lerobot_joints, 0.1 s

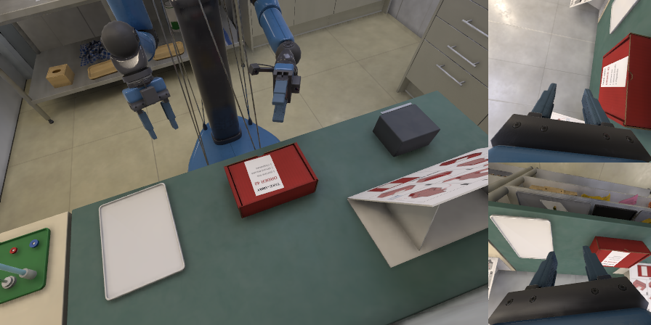R joints 3 -14 140 4 -99 -20, 407 -219 998, 46 5 -89, -29 95 -10, 50. L joints -8 -23 113 89 -22 2, 482 74 1016, 86 -50 0, 0 0 -100, 50. Torso joints 735. Base. Camera 931 -118 1514, -55 10 -83, 32 94 -10
{"right_j1.pos": 3.3, "right_j2.pos": -13.9, "right_j3.pos": 140.3, "right_j4.pos": 4.2, "right_j5.pos": -99.5, "right_j6.pos": -20.0, "right_grip.pos": 53, "left_j1.pos": -7.8, "left_j2.pos": -22.8, "left_j3.pos": 113.4, "left_j4.pos": 88.5, "left_j5.pos": -22.3, "left_j6.pos": 1.6, "left_grip.pos": 54, "t1.pos": 734.8, "forward.pos": 0.0, "left.pos": 0.0, "turn_left.pos": 0.0}

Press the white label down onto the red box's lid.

{"right_j1.pos": 13.1, "right_j2.pos": -17.7, "right_j3.pos": 141.6, "right_j4.pos": 6.9, "right_j5.pos": -94.7, "right_j6.pos": -13.4, "right_grip.pos": 53, "left_j1.pos": -7.9, "left_j2.pos": -22.8, "left_j3.pos": 113.4, "left_j4.pos": 88.5, "left_j5.pos": -22.3, "left_j6.pos": 1.6, "left_grip.pos": 54, "t1.pos": 734.8, "forward.pos": 0.1, "left.pos": 0.0, "turn_left.pos": 0.0}
